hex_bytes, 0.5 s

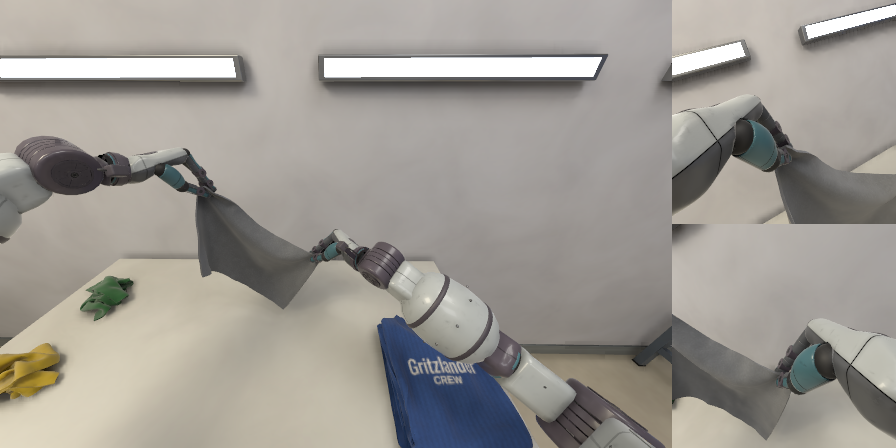R -64 435 558, -76 61 22, 12 -20 97, 0, tips 21 49 154, 31 63 155, 4 60 154. L -350 220 571, 38 81 44, -15 52 -84, 0, tips 19 -49 153, 30 -64 155, 4 -62 155. Base. Head 0 30. Camera 1524, 0 50 87, 100 0 0

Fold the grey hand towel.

84A88960B79747C725FF58008008008008008008008008006769A69A975A8926DAFFF800800800800800800800800800800800800800800
